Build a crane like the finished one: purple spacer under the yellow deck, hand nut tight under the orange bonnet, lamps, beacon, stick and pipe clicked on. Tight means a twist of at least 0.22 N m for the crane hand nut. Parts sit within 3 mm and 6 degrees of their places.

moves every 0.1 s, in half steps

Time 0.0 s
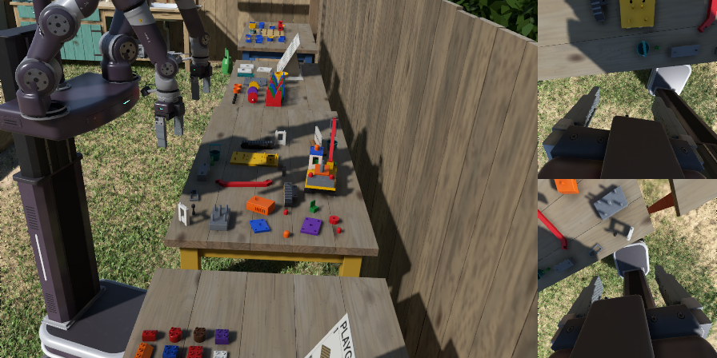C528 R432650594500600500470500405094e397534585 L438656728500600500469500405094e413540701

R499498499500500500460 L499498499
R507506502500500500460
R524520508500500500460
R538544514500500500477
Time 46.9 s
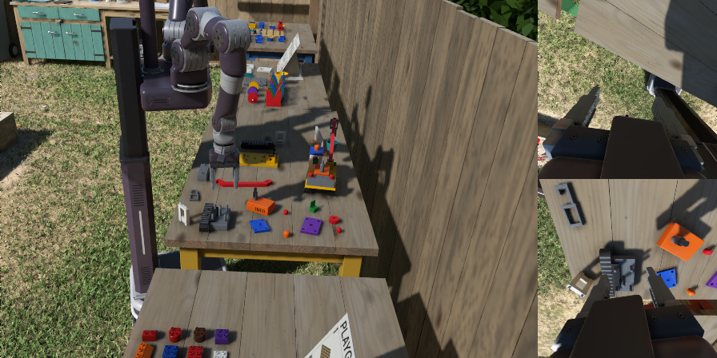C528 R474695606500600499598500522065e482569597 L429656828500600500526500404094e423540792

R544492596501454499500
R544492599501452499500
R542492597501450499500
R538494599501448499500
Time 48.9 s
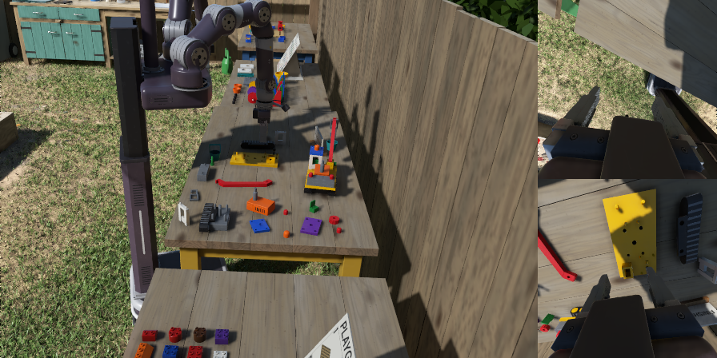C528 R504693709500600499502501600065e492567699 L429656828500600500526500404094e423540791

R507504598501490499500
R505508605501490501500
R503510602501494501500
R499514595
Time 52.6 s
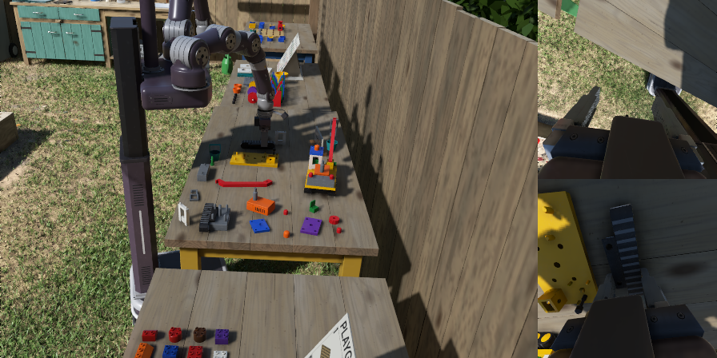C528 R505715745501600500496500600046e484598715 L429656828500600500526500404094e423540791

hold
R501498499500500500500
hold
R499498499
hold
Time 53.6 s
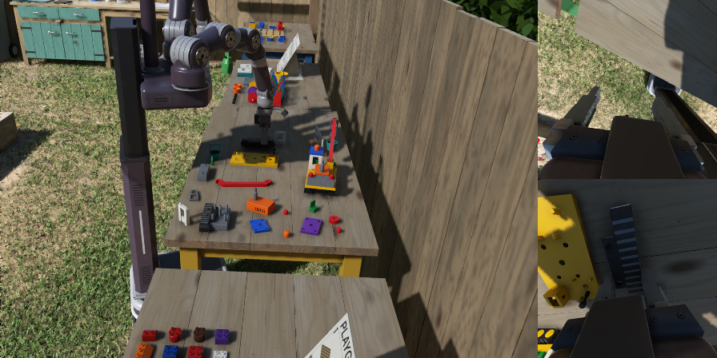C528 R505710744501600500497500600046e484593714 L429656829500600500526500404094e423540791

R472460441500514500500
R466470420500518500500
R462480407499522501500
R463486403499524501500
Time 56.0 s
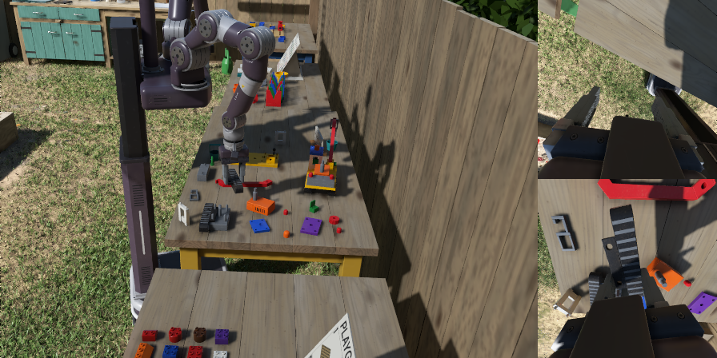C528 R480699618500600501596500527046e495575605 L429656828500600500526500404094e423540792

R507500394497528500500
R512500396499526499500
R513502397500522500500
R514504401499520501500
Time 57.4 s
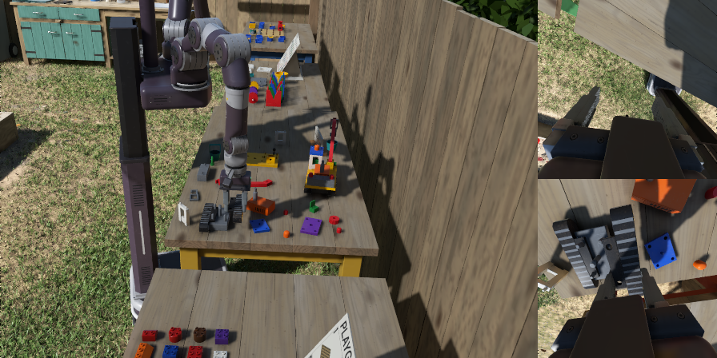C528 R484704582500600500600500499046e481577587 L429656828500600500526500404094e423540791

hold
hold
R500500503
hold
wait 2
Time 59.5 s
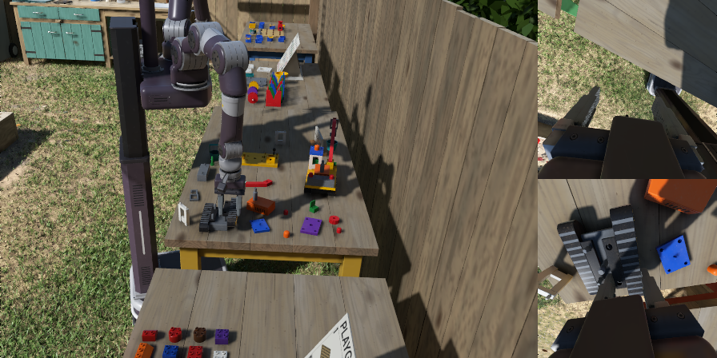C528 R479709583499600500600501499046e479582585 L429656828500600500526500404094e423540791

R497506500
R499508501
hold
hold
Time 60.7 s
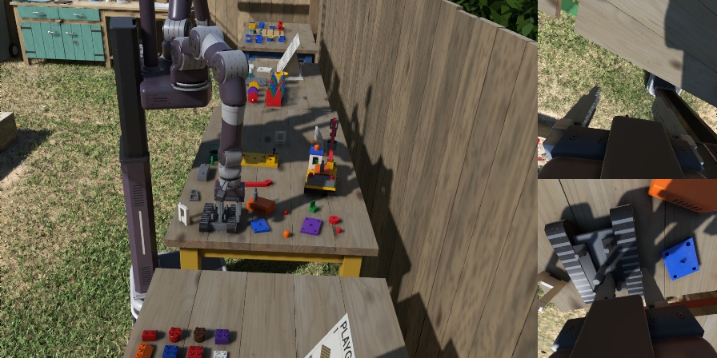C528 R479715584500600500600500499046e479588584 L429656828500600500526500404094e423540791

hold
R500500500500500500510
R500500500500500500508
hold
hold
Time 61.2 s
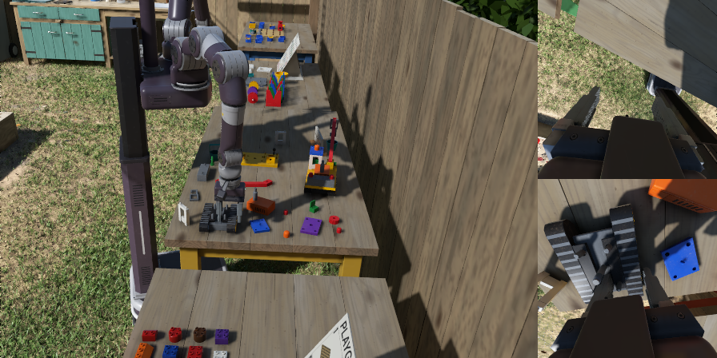C528 R479715584499600500600501499054e479588584 L429656828500600500526500404094e423541791

R499496499
R500486500
R500472500
R499460501
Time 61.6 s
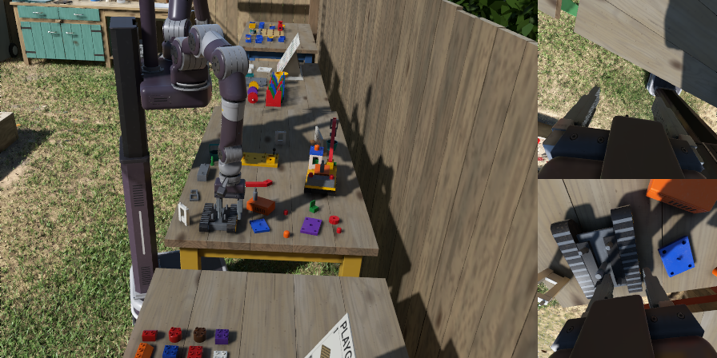C528 R479711583500600500600500499054e479585584 L429656828500600500526500404094e423540791

R499452501
R499456501
R500464500
R500480500
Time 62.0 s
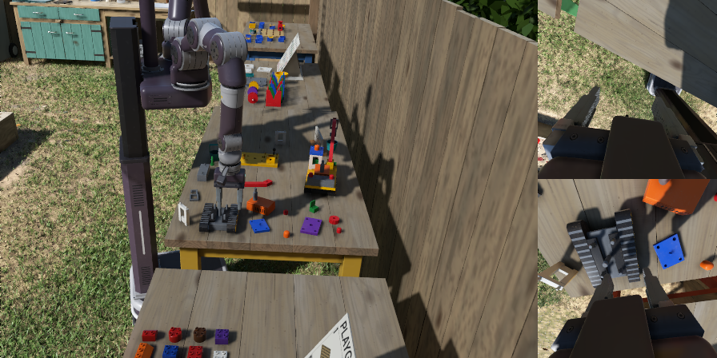C528 R479702583500600500600500499054e478576586 L429656828500600500526500404094e423541791

R500494500
hold
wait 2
R518492502500502500522
R541486503500504500500
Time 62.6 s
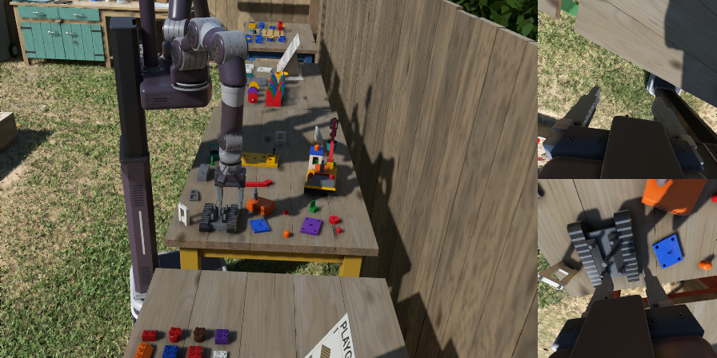C528 R480701584499600500600501498056e479574587 L429656828500600500526500404094e423541791

R561486503500504500500
R574490502500506500500
R565494502500506500500
R545496501500504500500
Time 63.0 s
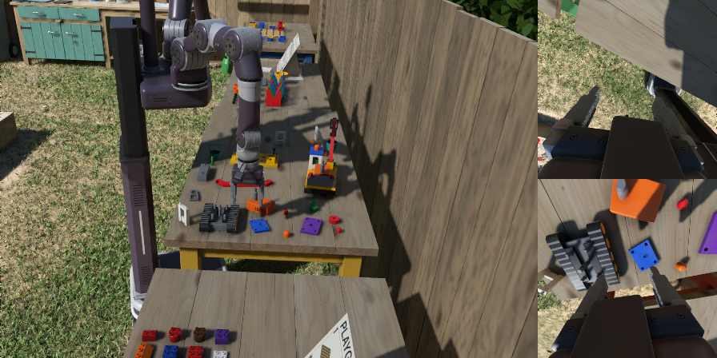C528 R494699585500600500600500494076e489573592 L429656828500600500526500404094e423541791

R535498500500504500500
R531498498500504500500
R531498501499504499500
R532498502499504499500
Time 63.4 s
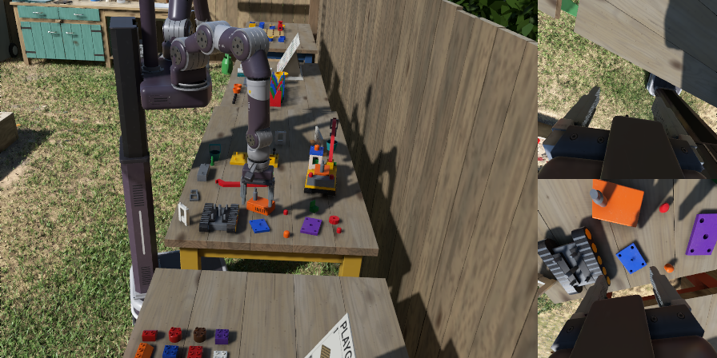C528 R502699585500600500600500491076e493573595 L429656828500600500526500404094e423540791

R552498503500506500500
R581498504500510500500
R596500506500512500500
R599502506500510500500
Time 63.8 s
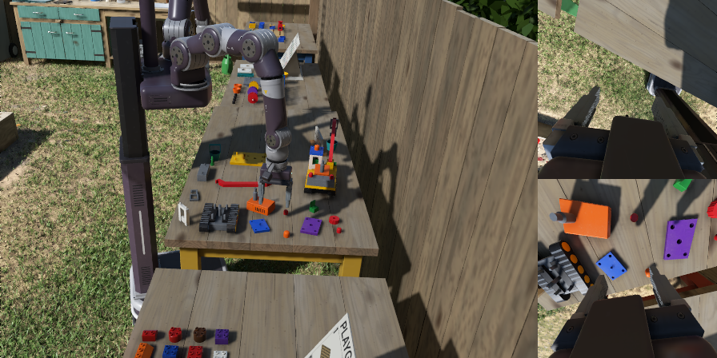C528 R518699585499600500599500484076e500576601 L429656828500600500526500404094e423540791

R596504506501510499500
R596506506500510497500
R590512505500510497500
R581516504500508497500
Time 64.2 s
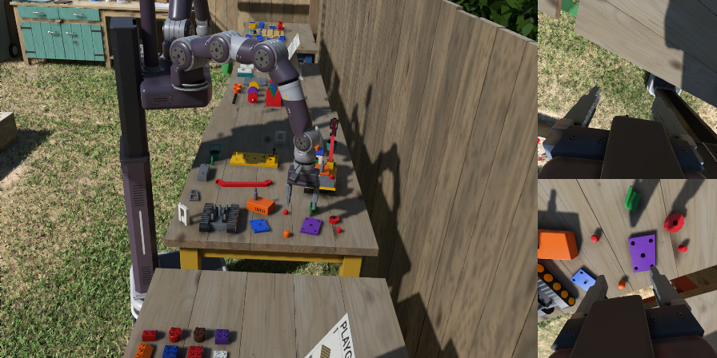C528 R539701587499600500597501476076e507585607 L429656828500600500526500404094e423540791

R557524502500506497500
R528530501
R508524500
hold
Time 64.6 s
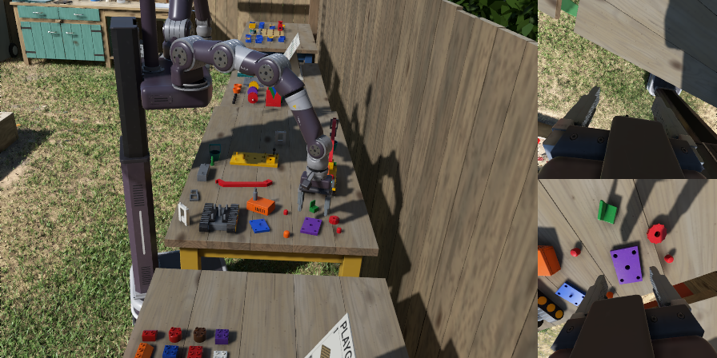C528 R548707587500600500597500474076e510595610 L429656828500600500526500404094e422540791

R499500499
R499498499500500500500
hold
hold
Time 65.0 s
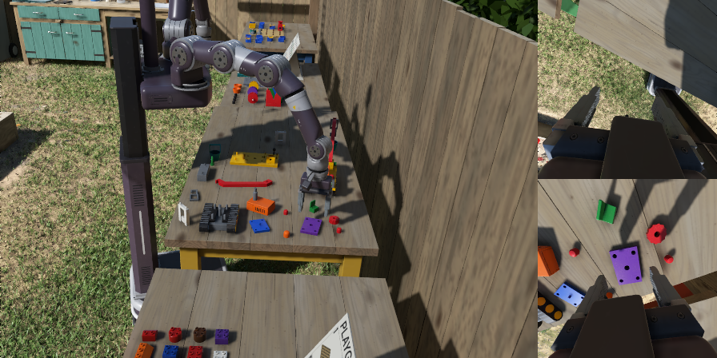C528 R548707587500600500597500474076e510596610 L429656828500600500526500404094e423541791

hold
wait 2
R496498498
hold
hold
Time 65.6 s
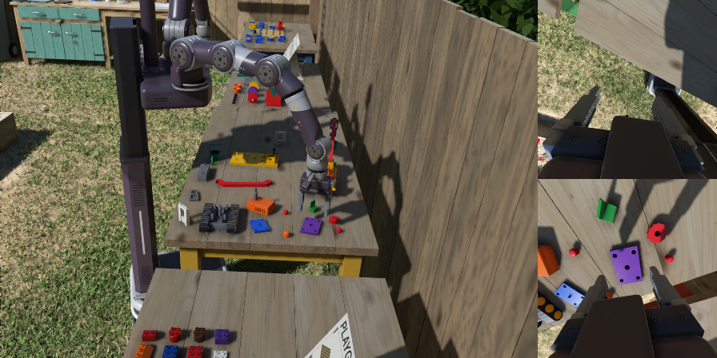C528 R547707587500600500597500474076e510596609 L429656828500600500526500404094e423541791

R496516496
R493536493500498500500
R493548496
R496550498
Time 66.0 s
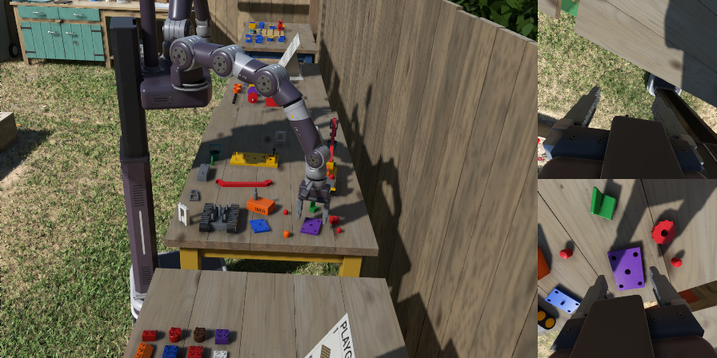C528 R547715586500600500597500475076e509603609 L429656828500600500526500404094e423541791

R497542500
R499528499
R499512499
hold
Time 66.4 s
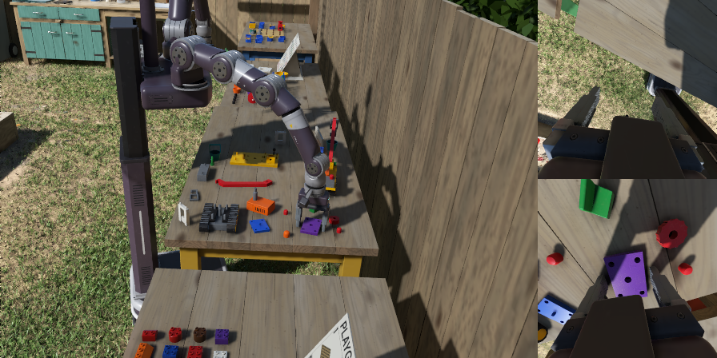C528 R547721586500600500597500475076e508611610 L429656828500600500526500404094e423540791

hold
hold
R497498500500500500460
R497498500500500500460
R499498501500500500460
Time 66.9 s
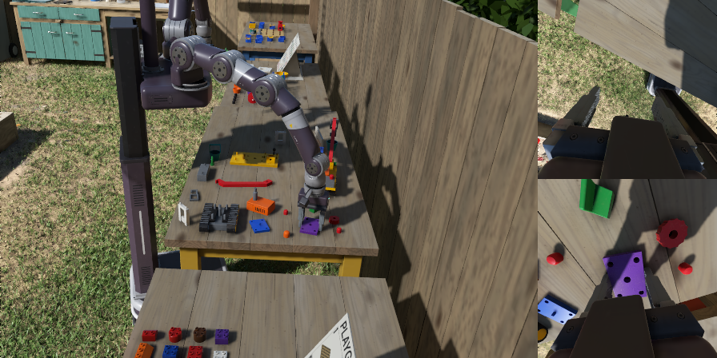C528 R547721586500600500597500475057e508611610 L429656828500600500526500404094e423541791

R500498500500500500490
R499498499500500500490
R497498500500500500490
hold
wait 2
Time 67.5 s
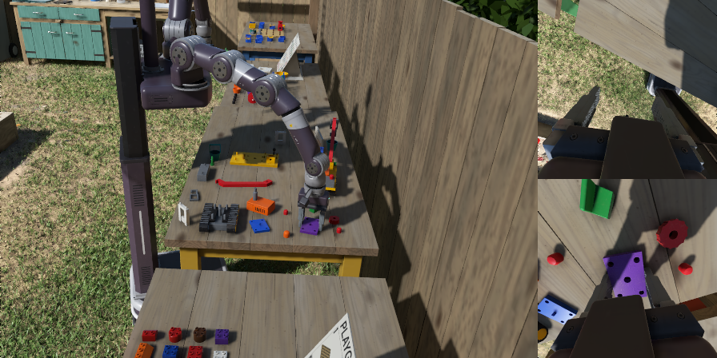C528 R547721586500600500597500475057e508611610 L429656828500600500526500404094e423541791

hold
R499476499
R493452498
R475436499500496500500
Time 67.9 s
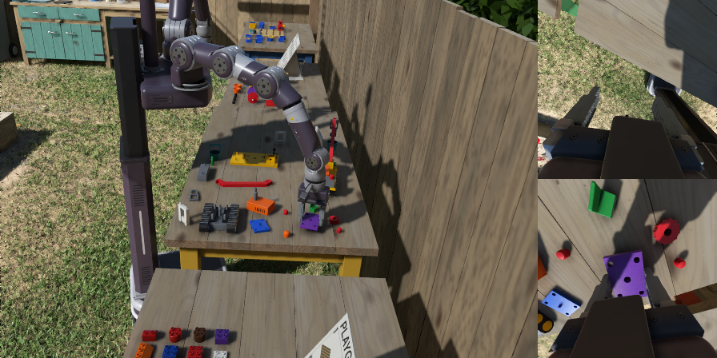C528 R546714586500600500597500475057e508605609 L429656828500600500526500404094e423540791

R452430499500494500500
R425434499501494501500
R405446499501492501500
R395460497501490501500
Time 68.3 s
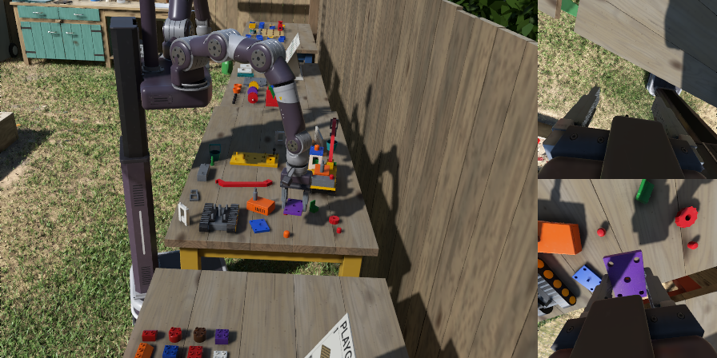C528 R529701585501600500598499481057e505583605 L429656828500600500526500404094e423540791

R393468497500490503500
R393474497500490503500
R393480497501488501500
R388482498501488501500
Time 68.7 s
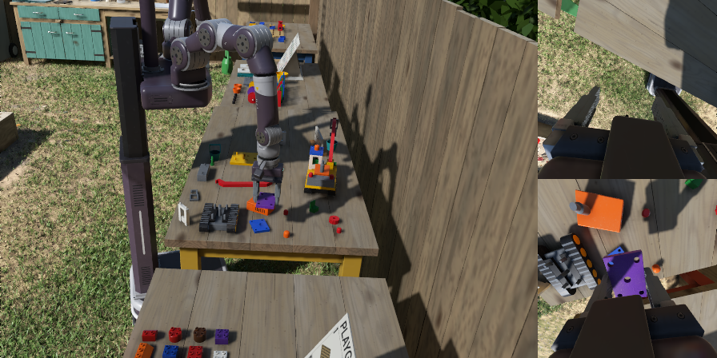C528 R506696585501600500599499489057e495572598 L429656828500600500526500404094e423541791

R387484497500490503500
R388486495499490501500
R390488497500490500500
R398492497501492501500
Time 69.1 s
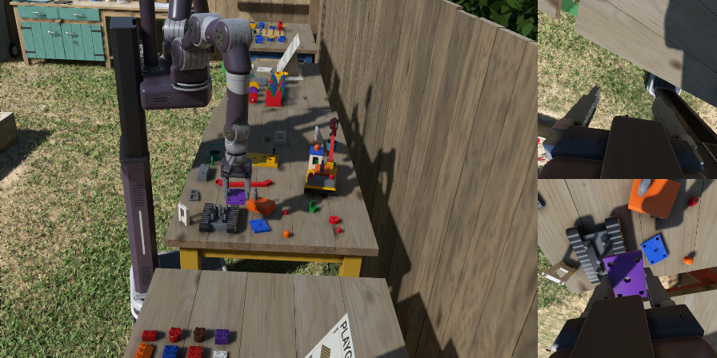C528 R482694584501600500600499497057e481567590 L429656828500600500526500404094e423541791

R407500497500494503500
R436514497
R467526500
R489520500500498500500
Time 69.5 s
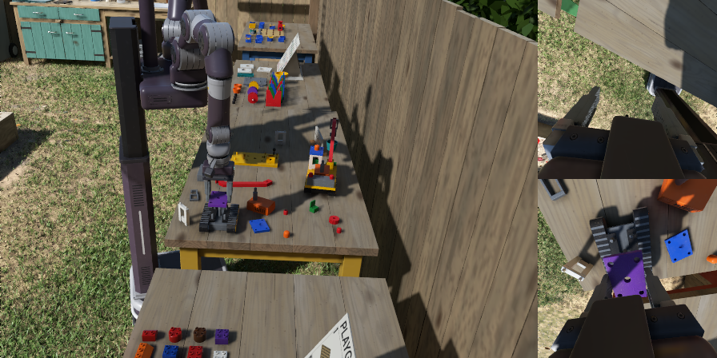C528 R470697584500600500600500499057e470570586 L428656828500600500526500404094e423541791

R497506500
hold
hold
hold
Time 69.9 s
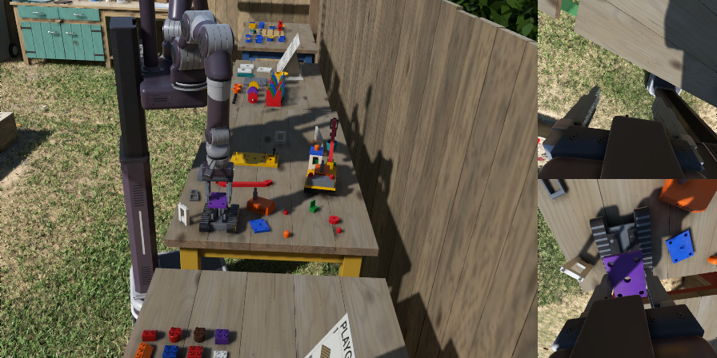C528 R470697584500600500600500499057e469570585 L429656828500600500526500404094e423541791

hold
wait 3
R503500500
hold
hold
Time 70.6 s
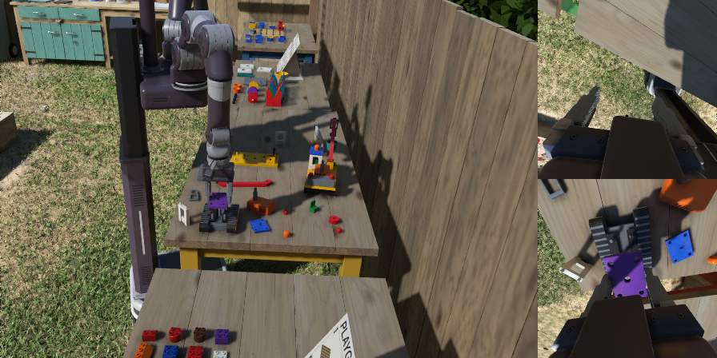C528 R470698584500600500600500499057e470571585 L429656828500600500526500404094e423541791

hold
R500508514
R499518528
R501518530
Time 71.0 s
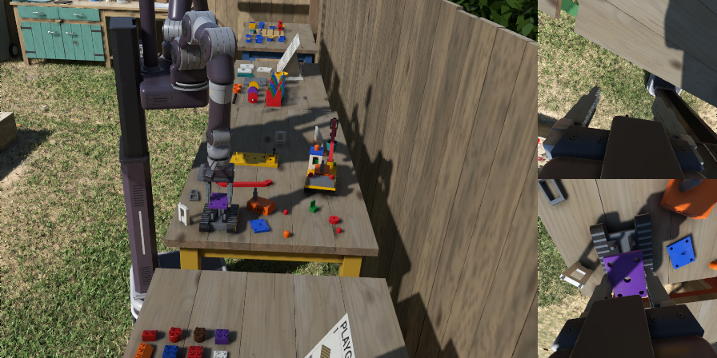C528 R470700587500600500600500499057e471573586 L429656828500600500526500404094e423541791

R502516526
R500516517501500501500
R498514504
R500508500
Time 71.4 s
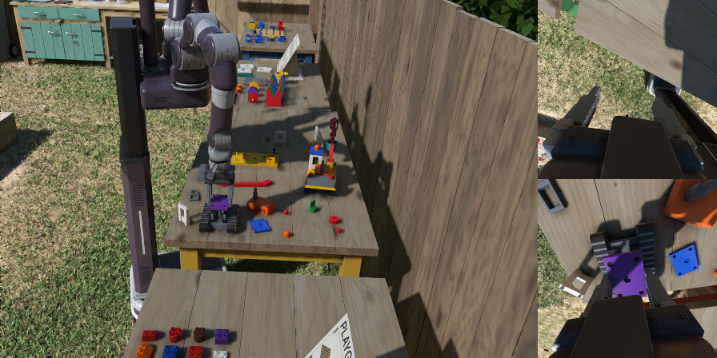C528 R470704590499600500600501499057e473576586 L429656828500600500526500404094e423540791

R500502500
hold
hold
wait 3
R499506499500498500500
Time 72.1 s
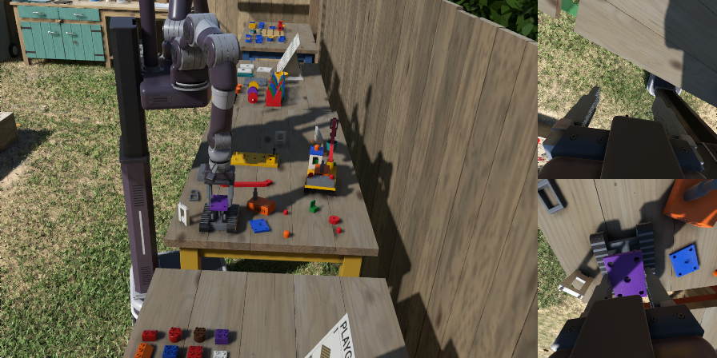C528 R470704590500600500600500499057e473577586 L429656828500600500526500404094e423541791

R499512499
hold
R500502500499500499500
hold
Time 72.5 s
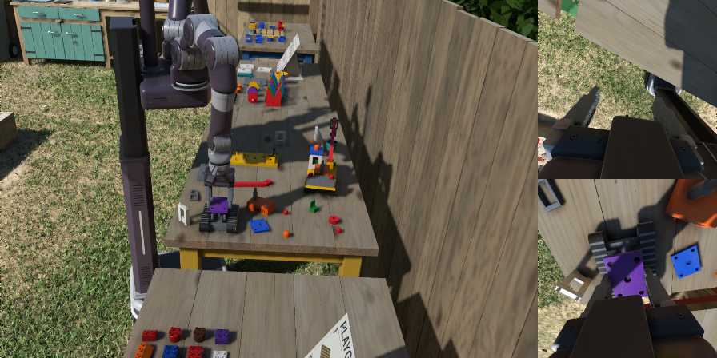C528 R470706590500600500600500500057e473579585 L429656828500600500526500404094e423540791

hold
R500510500
R500520500
R500520500
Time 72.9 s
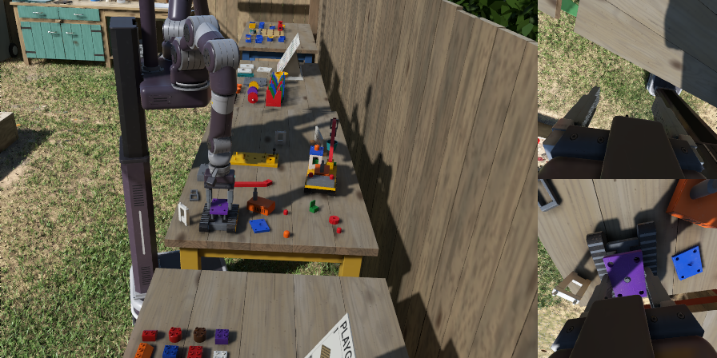C528 R470708590500600500600500500057e473581585 L429656828500600500526500404094e423541791

R499514501
R499514501
hold
hold
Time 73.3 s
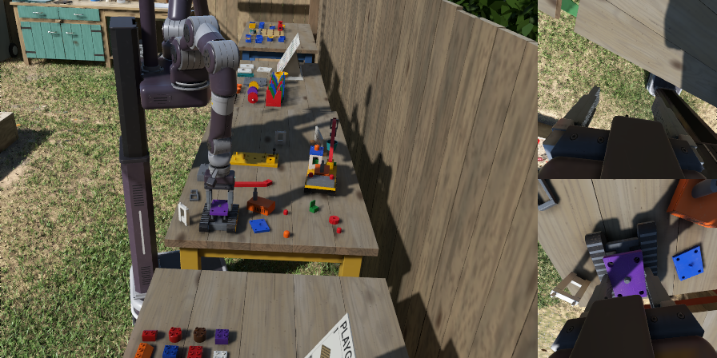C528 R470708590500600499600500500057e473582585 L428656829500600500526500404094e423541791

R500498500
R500484500
R500474500
R499474501
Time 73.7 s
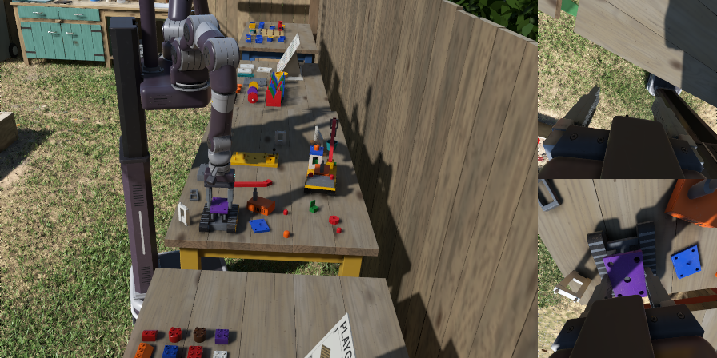C528 R470705590500600500600500500057e473578586 L429656828500600500526500404094e423541791

R499484501
hold
hold
hold
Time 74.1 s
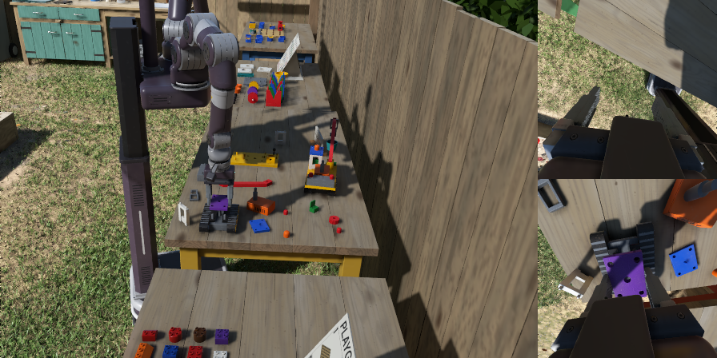C528 R470703590500600500600500500057e473577586 L429656828500600500526500404094e423540791

hold
hold
hold
R499502501501500501500
R500506500
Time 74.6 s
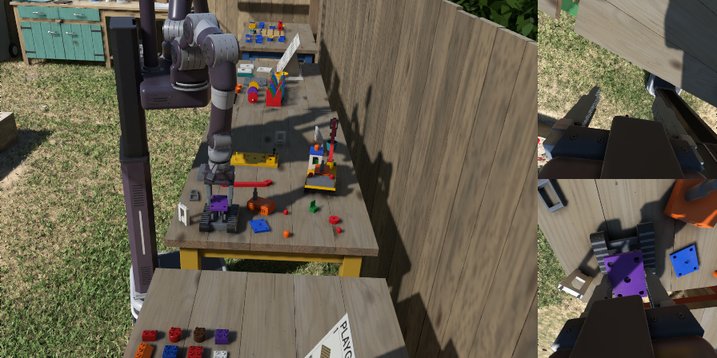C528 R470704590500600500600500500057e473577586 L429656828500600500526500404094e423540791

R500508500
R500508500
hold
R499502501
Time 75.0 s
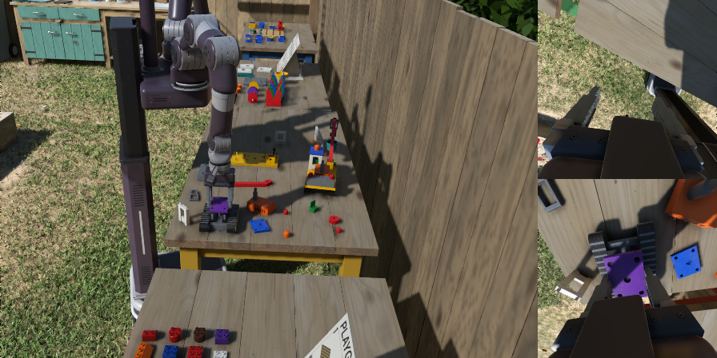C528 R470706590500600500600500500057e473579586 L429656828500600500526500404094e423540791

hold
hold
R500508500
R500518500
